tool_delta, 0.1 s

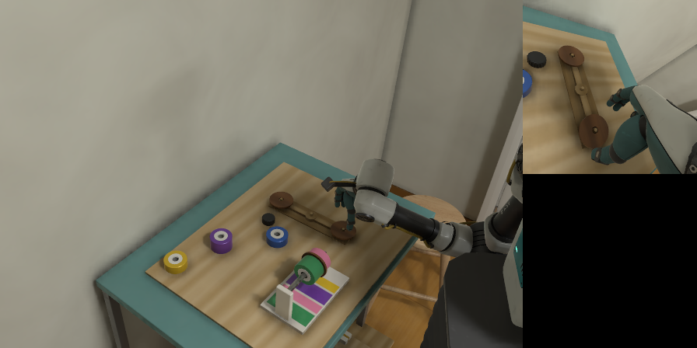R 232 936 1017, -2 100 -3, -13 3 99, 75, tips 15 2 125, 24 92 126, 7 92 126, -10 40 66, -21 39 59. Base. Camera 1021, 1 62 78, 100 -2 0

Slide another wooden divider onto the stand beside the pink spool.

R498501516497497500501t500500500i500500500m500500500r500500500l500500499 B500500500
